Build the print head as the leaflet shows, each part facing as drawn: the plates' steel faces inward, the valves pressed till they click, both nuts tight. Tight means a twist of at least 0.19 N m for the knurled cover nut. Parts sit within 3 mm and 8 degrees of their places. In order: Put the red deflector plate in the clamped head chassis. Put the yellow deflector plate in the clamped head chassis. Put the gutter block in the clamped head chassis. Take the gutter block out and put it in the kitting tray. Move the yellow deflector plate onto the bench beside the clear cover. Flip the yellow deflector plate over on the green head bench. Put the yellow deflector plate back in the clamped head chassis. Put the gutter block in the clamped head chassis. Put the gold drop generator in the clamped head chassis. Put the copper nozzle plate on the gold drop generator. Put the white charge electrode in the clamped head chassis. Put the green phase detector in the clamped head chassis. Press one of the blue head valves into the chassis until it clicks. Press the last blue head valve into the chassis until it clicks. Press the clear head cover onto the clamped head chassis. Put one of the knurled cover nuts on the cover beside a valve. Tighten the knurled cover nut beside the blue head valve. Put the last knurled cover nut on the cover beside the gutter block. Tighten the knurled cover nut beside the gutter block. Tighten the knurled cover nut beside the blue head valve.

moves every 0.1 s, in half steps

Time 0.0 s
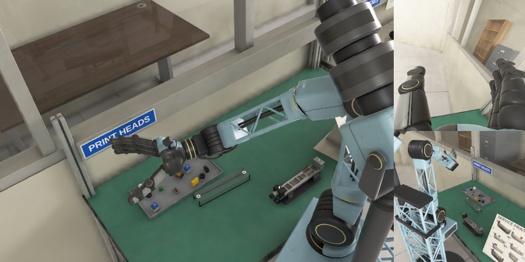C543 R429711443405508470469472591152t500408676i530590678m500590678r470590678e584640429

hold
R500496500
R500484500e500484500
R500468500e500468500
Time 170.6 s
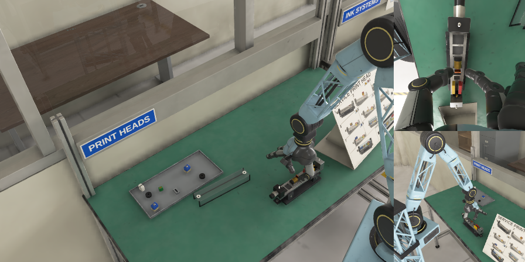C543 R569794502497600504442495581025t500475676i530622659m500523678r470623659e602623453

R433456503504498502500i500503498r500503498
R395474505507496504500r500505496
R374488507508496506500r500503497
R372492506510496510500
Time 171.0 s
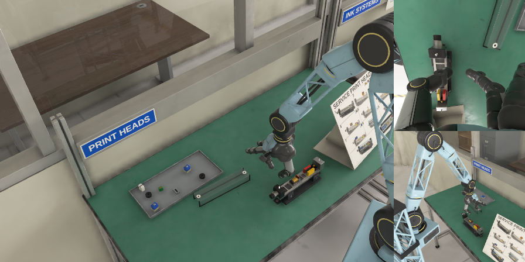C543 R546787503494599509440489579029t500473676i530625657m500525678r470624658e596622449

R375494506511496513500r500501499
R375496506513496514500
R375500506510498515500
R375500506509498514500
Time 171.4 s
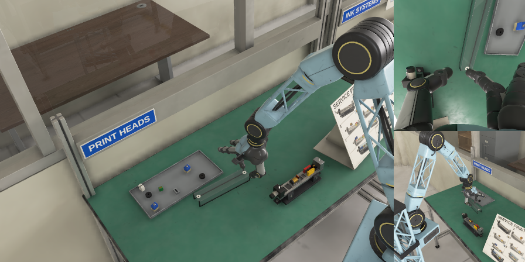C543 R519787505485597516440478577029t500473676i530625657m500525678r470624658e584626449

R374500507506496510500r500502498
R372500506502496508500
R374502507
R374504507500498504500
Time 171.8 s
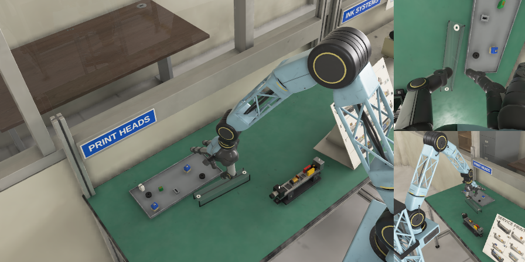C543 R492787506481597517439475575029t500473676i530625657m500525678r470623658e571632451

R372504506
R374504507499496502500
R373506509496496498500e435556529
R373508509494496494500
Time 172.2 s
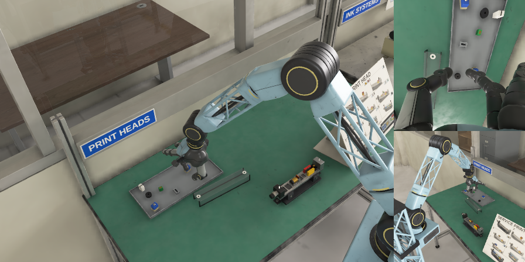C543 R464788507482597514437477575029t500473676i530625657m500525678r470623659e556643455

R377508509491498491500
R381508507492498489500
R391510505492498489500
R400512505492498489500
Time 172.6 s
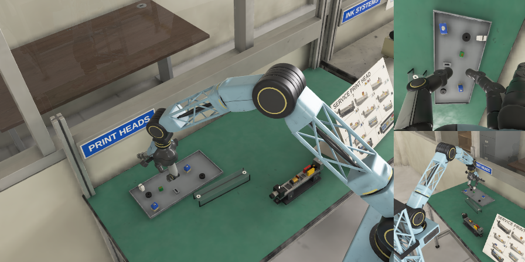C543 R440790508491599507435489575029t500473676i530625657m500525678r470623659e539660461

R406512506494498490500
R415516507497496494500
R422520506497496496500
R428520507499498497500
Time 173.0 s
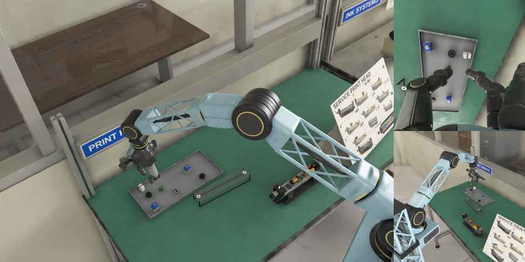C543 R422793510496600503432495574029t500473676i530625657m500525678r470623659e525681463

R442532503
R463544501500498500500
R483534502
hold
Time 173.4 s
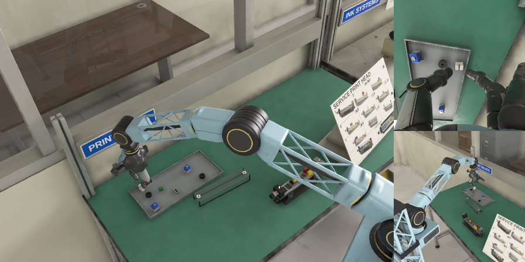C543 R415801510497600503432496573029t500473676i530625657m500525678r470623659e518696463

hold
hold
hold
R498516504
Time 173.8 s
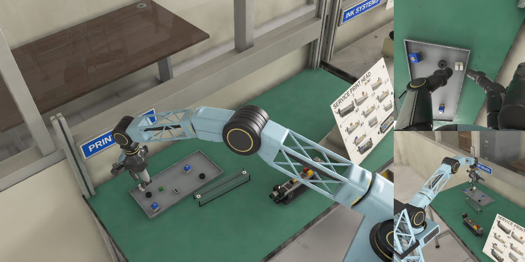C543 R415800510497600503432496573029t500473676i530625657m500525678r470623659e518696463

R498530508
R499536506
R499526502t500501500m500498500r500502498
R501516498t500505500m500494500
